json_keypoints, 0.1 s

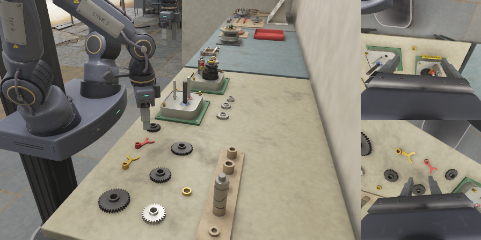R 378 -131 956, 0 1 -100, -50 87 1, 40. L 283 377 1068, 0 0 -100, 0 100 0, 110. Base. Camera 679 -784 1358, -25 84 -49, 96 29 0
{"right": {"points": [377.5, -132.3, 1075.5, 392.5, -157.4, 955.4, 362.8, -105.5, 955.7]}, "left": {"points": [283.2, 376.8, 1188.2, 283.0, 441.7, 1068.1, 283.0, 311.7, 1068.2]}, "base": [0.0, 0.0, 0.000]}

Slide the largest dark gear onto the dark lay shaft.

{"right": {"points": [379.4, -191.1, 1065.9, 394.4, -216.9, 945.9, 364.7, -165.0, 945.9]}, "left": {"points": [283.3, 376.6, 1188.2, 283.0, 441.6, 1068.2, 283.0, 311.6, 1068.2]}}
